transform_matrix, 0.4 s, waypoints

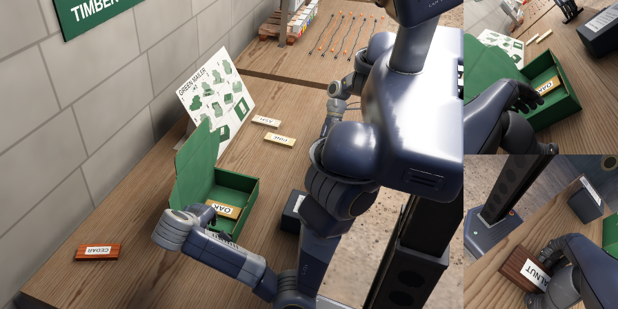R 186 -435 865, 8 2 -100, -24 97 0, 46, tips 15 14 124, 21 76 125, 4 74 126, -13 73 121, -28 71 109. L 385 179 977, 3 -17 -98, -15 97 -17, 63, tips 15 -8 124, 21 -85 125, 4 -86 125, -13 -86 122, -28 -88 110. Base. Camera 50 733 1767, 33 -70 -63, -91 -42 -1
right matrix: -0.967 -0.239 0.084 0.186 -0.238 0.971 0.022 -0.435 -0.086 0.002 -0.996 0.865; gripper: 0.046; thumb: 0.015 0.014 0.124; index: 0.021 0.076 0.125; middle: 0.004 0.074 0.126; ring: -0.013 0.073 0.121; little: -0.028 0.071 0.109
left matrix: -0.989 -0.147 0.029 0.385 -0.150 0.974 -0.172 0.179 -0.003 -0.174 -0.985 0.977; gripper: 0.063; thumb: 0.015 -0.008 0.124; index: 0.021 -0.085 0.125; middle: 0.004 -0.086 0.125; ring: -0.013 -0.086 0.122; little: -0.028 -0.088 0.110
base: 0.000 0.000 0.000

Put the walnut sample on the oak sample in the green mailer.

right matrix: -0.971 -0.225 0.081 0.190 -0.224 0.974 0.025 -0.444 -0.085 0.006 -0.996 0.945; gripper: 0.031; thumb: 0.014 0.030 0.122; index: 0.021 0.072 0.124; middle: 0.005 0.065 0.123; ring: -0.013 0.071 0.121
left matrix: -0.989 -0.147 0.032 0.385 -0.150 0.974 -0.171 0.177 -0.006 -0.174 -0.985 0.977; index: 0.021 -0.086 0.125
